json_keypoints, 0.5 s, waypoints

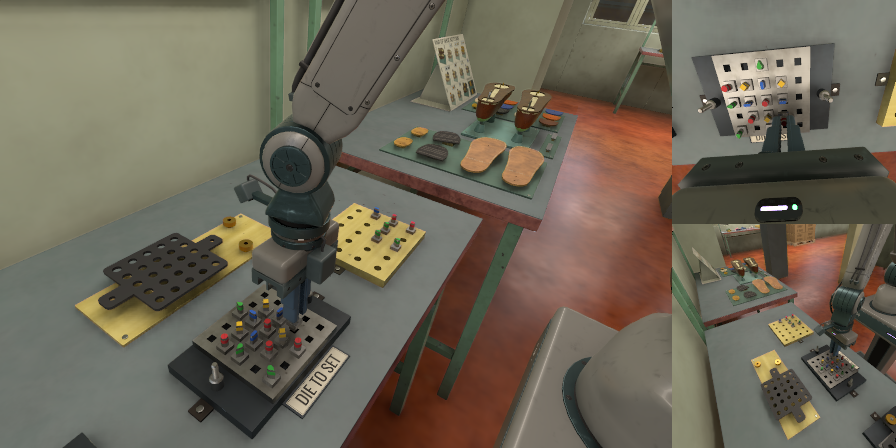R 445 92 73, 0 0 -100, 10 -100 0, 8. Base. Camera 208 360 448, 48 -69 -55, -78 -62 9
{"arm": {"points": [444.9, 92.2, 192.8, 443.6, 106.2, 72.8, 446.2, 78.5, 72.7]}, "base": [0.0, 0.0, 0.000]}

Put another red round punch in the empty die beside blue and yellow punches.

{"arm": {"points": [445.0, 91.6, 186.3, 444.2, 101.7, 66.3, 446.1, 81.8, 66.3]}, "base": [-0.1, 0.0, 0.000]}
